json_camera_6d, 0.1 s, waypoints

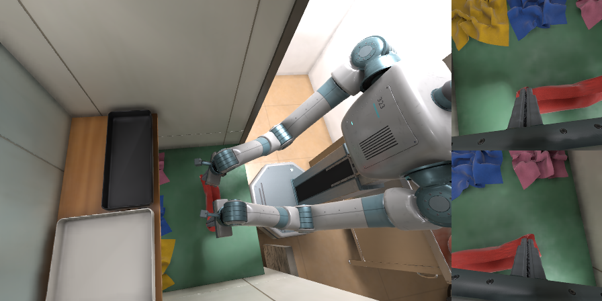R -92 121 997, -36 33 87, 17 -89 41, 2. L -66 302 921, -37 40 84, -13 -92 38, 2. Base. Camera 1850, 12 -40 -91
{"right": {"position": [-0.092, 0.121, 0.997], "rotation": [-0.917, -0.299, -0.262, 0.173, -0.894, 0.414], "gripper": 0.002}, "left": {"position": [-0.066, 0.302, 0.921], "rotation": [-0.921, -0.026, -0.388, -0.135, -0.915, 0.380], "gripper": 0.002}, "base": [0.000, 0.000, 0.000]}

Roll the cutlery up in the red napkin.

{"right": {"position": [-0.104, 0.129, 1.014], "rotation": [-0.916, -0.301, -0.265, 0.174, -0.893, 0.415], "gripper": 0.003}, "left": {"position": [-0.077, 0.310, 0.938], "rotation": [-0.921, -0.025, -0.388, -0.135, -0.915, 0.380], "gripper": 0.002}, "base": [0.000, 0.000, 0.000]}
